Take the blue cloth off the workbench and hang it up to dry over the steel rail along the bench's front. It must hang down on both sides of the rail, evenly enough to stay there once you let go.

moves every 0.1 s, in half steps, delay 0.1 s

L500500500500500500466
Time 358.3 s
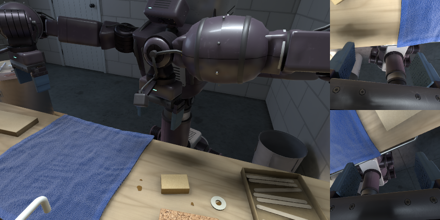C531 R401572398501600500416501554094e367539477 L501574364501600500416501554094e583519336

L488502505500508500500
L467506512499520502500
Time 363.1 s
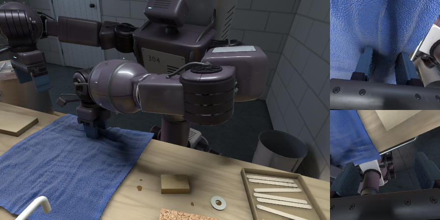C531 R401572398501600500416501554094e367539477 L451603383499600500531500595034e523541336

L500506500501500498490
L500504500501500498490
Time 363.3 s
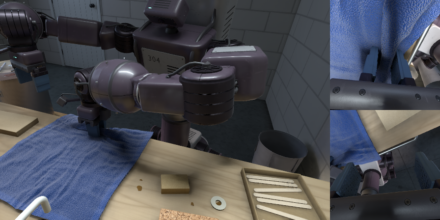C531 R401572398501600500416501554094e367539477 L451603384499600500531501595024e522541336

L501504498500500500490
L503504499500500500493
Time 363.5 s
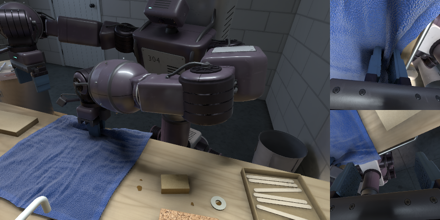C531 R401572398501600500416501554094e367539477 L451603384500600500531500595015e522541336

L501504498500500500494
hold
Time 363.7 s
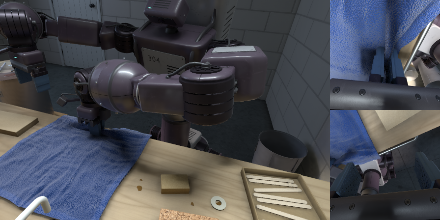C531 R401572398501600500416501554094e367539477 L451603384499600500531500595008e522541336

hold
L500482500498498499500
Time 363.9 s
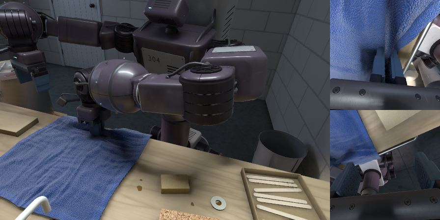C531 R401572398501600500416501554094e367539477 L451603384499600500531500595006e522541336

L502456501497498501500
L501426503495500502490
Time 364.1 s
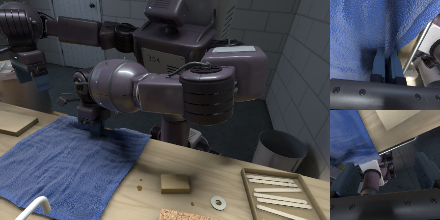C531 R401572398501600500416501554094e367539477 L451602384500600500531501595006e522541336

L502406505492500503500e504434509
L502396510489500503500e502424514
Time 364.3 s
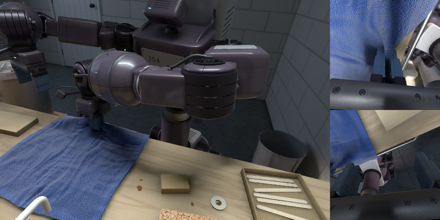C531 R401572398501600500416501554094e367539477 L452595384499600498530502595005e523537336

L504394513487498504500e501424516
L508396520484498505500e496426521
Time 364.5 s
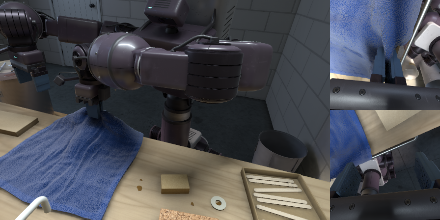C531 R401572398501600500416501554094e367539477 L452584385498600494530507595005e523528337

L509396527479500505500e493422528
L511396535477500506500e492418534
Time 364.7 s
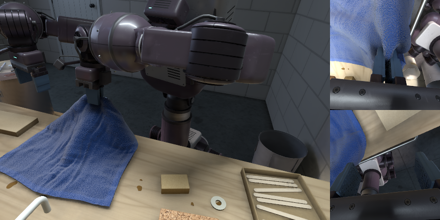C531 R401572398501600500416500554094e367539477 L453574387496599488530512595005e523521339

L513398540476498508500e491418540
L513402540478498507500e491422543
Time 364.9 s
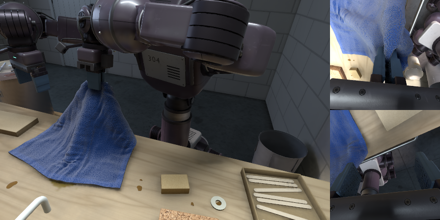C531 R401572398501600500416501554094e367539477 L454563390494598480529521593005e522512343

L511402539479500505500e496424543
L514404543479500505500e496426547
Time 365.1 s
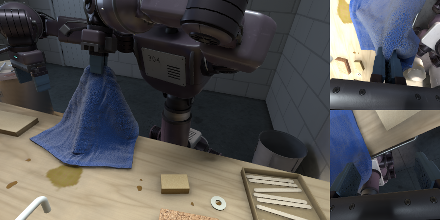C531 R401572398501600500416500554094e367539477 L455553394491596472528529592005e522504347

L516408548481500506500e497430550
L517424558484500505500
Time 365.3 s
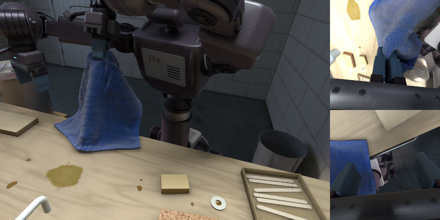C531 R401572398501600500416501554094e367539477 L456543399489593466527536589005e521497352

L521446569487500504500e492432563
L522486574e490436567
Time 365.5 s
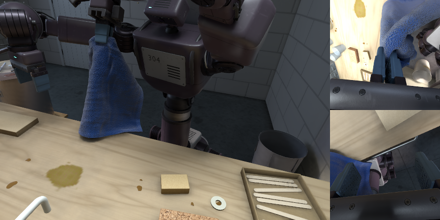C531 R401572398501600500416500554094e367539477 L458534405488591460527542587005e521490357

L522520572e482460553
L516548551499500502500e471492530
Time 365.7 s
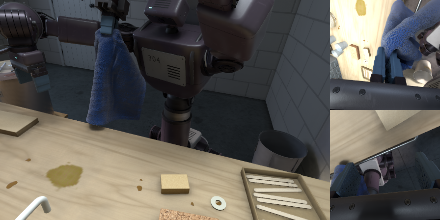C531 R401572398501600500416501554094e367539477 L460532412487589457526545585005e520483364

L508562524e469512511
L495564488
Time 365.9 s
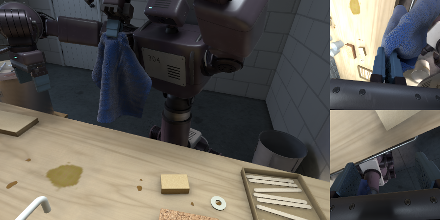C531 R401572399501600500416501554094e367539477 L462536419486589456526546585005e517482367

L490556463
L483536442
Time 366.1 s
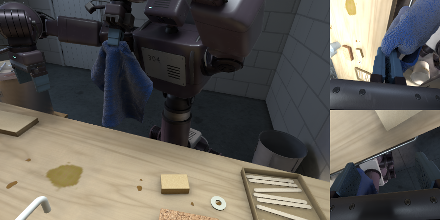C531 R401572398501600500416501554094e367539477 L462543418486589456526546585005e515484367

L478516428
L478494426
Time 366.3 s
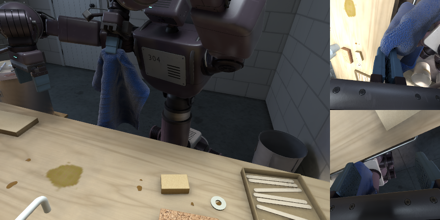C531 R401572398501600500416501554094e367539477 L461547413486589457526545585005e515487363

L480480429498500499500
L479476431
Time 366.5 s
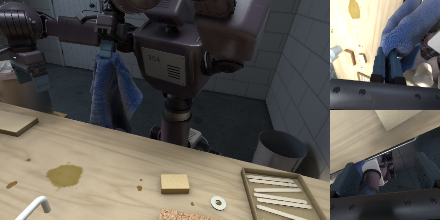C531 R401572398501600500416501554094e367539477 L458547405486589457526545586005e518490358

L479484431
L480492438e525506481
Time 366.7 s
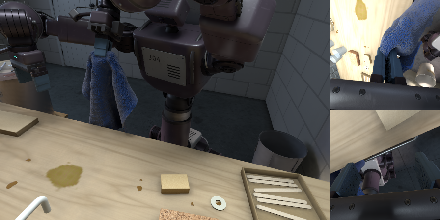C531 R401572398501600500416501554094e367539477 L456545398487589457526545585005e522491355

L484498447
L490500470
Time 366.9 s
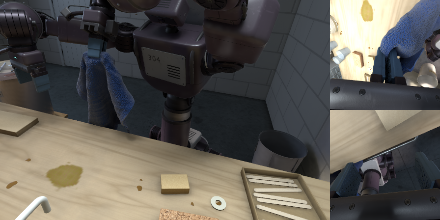C531 R401572398501600500416501554094e367539477 L454544391487589457526545585005e524492353

hold
hold
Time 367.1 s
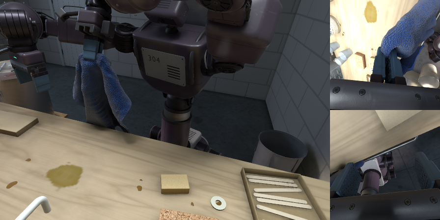C531 R401572398501600500416501554094e367539477 L453544387487589457526545585005e526493352

hold
L500500500
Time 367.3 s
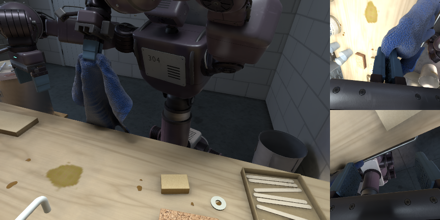C531 R401572398501600500416501554094e367539477 L453544387487589457526545585005e526493352

hold
L497512496
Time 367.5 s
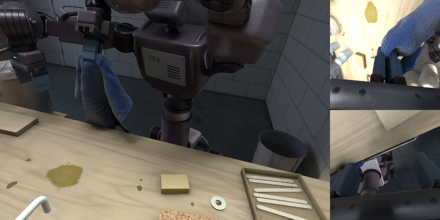C531 R401572398501600500416501554094e367539477 L453544387487589457526545585005e526493352

L496532491
L496554487
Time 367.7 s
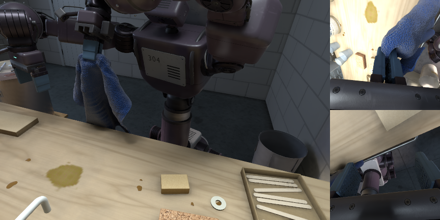C531 R401572398501600500416501554094e367539477 L453544387487589457526545585005e526493352

L497564489
L500568500
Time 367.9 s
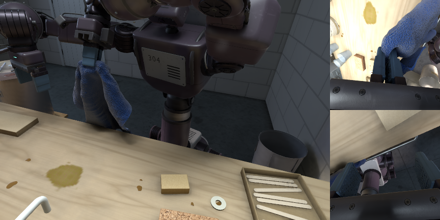C531 R401572398501600500416501554094e367539477 L452550386487589457526545585005e524496350

L505568516502500501500
L509568531504500500500e473524500
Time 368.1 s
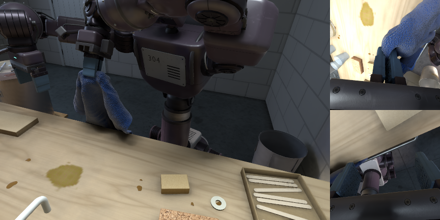C531 R401572398501600500416501554094e367539477 L452557385487589457526545585005e523500349

L514566543505500498500
L517558554506500496500
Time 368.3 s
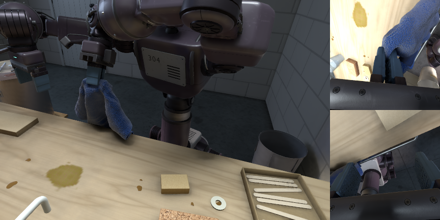C531 R401572398501600500416500554094e367539477 L453564388487590458526544586005e520503349

L521552565508500497500
L522546572508500497500
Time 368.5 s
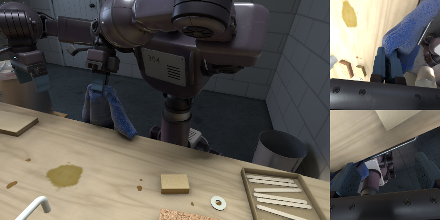C531 R401572398501600500416501554094e367539477 L455570393488591460527542587005e516505349

L522544574508500497500
L522548572511500497500
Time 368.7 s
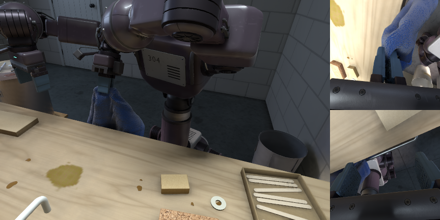C531 R401572398501600500416500554094e367539477 L457575400488592463527539588005e512507351

L521554569513500496500e454532519
L519564559513500496500e456540516
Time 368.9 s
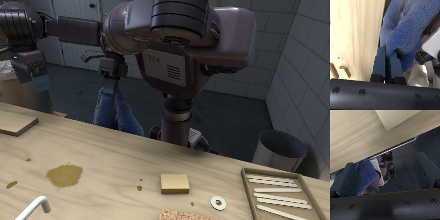C531 R401572398501600500416501554094e367539477 L459580408489593465527536589005e507510353

L515574550513500496500e461552509
L511580539513500496500e465560507
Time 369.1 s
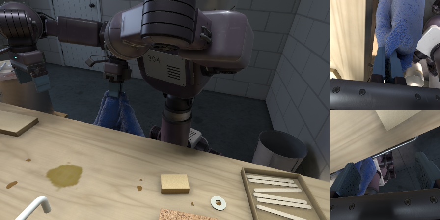C531 R401572398501600500416500554094e367539477 L461586414491595470528532591005e502514355

L510584530
L507586522505500498500
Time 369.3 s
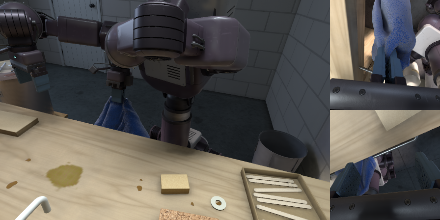C531 R401572398501600500416501554094e367539477 L462595419492596474528527592005e498520356

L504588513
L503588508
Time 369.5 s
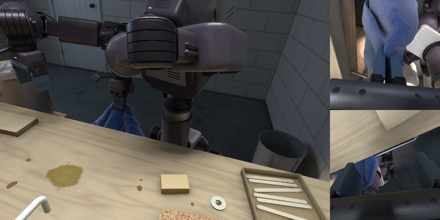C531 R401572398501600500416501554094e367539477 L463604421493597475528526593005e494526357

L503588504
L500586500495500502500
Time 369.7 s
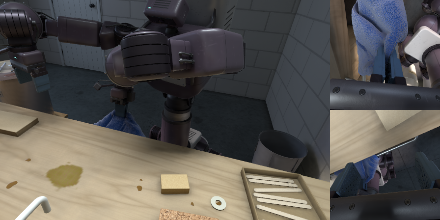C531 R401572398501600500416500554094e367539477 L463613422493597476528525593005e492533358

L498582495487500504500e473548527
L498578495481500506500e466540539
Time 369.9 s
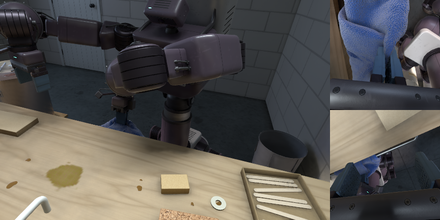C531 R401572398501600500416500554094e367539477 L463622422492596475528527592005e490540359

L497572492476500508500
L497568489473500509500
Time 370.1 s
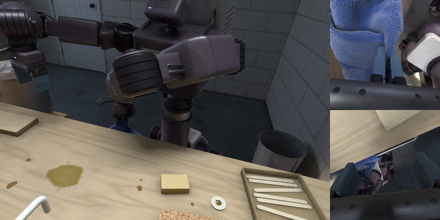C531 R401572398501600500416500554094e367539477 L463630421491594468527533590005e487544363

L497564485468500510500
L495558484465500511500e476562542
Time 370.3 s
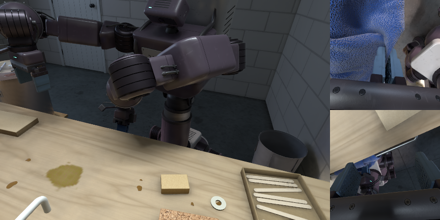C531 R401572398501600500416500554094e367539477 L463637420488591459526542587005e483548367

L497550485465500511500e485576533
L497536487473500509500e493564523
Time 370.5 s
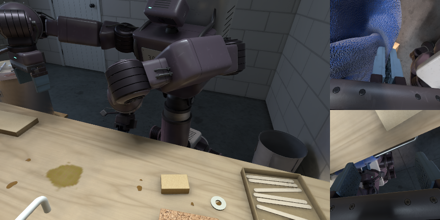C531 R401572398501600500416501554094e367539477 L462643418484584449525554581005e480554372

L498518495484500505500e497532514
L498502499495500502500e499506506
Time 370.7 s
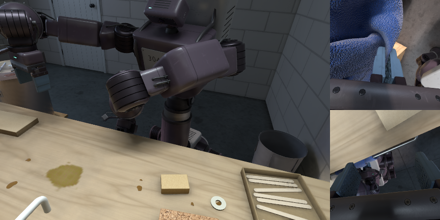C531 R401573398501600500416500554094e367539477 L462648417482578440523562575005e479561374

hold
hold
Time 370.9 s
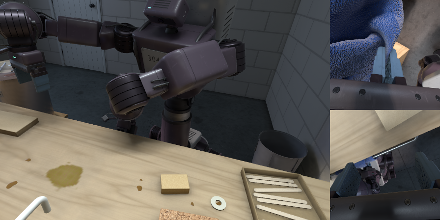C531 R401572398501600500416501554094e367539477 L462648417481576438522565573005e479562375

hold
hold
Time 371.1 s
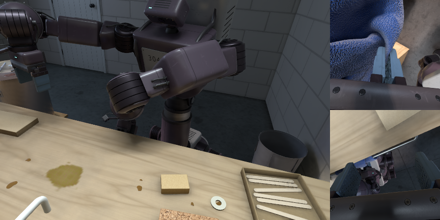C531 R401572398501600500416500554094e367539477 L462648417481577439522564573005e479562375

hold
hold
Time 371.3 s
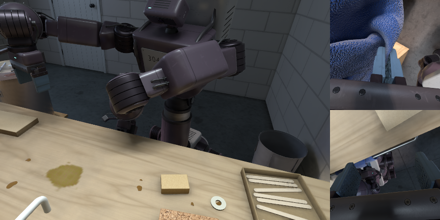C531 R401572398501600500416501554094e367539477 L462648417481577439522564573005e479562375

hold
hold
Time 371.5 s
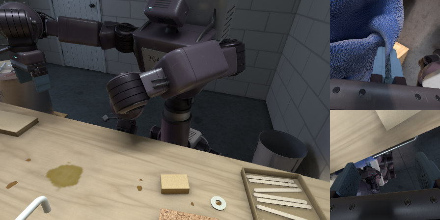C531 R401572398501600500416501554094e367539477 L462648417481577439522564573005e479562375

hold
hold
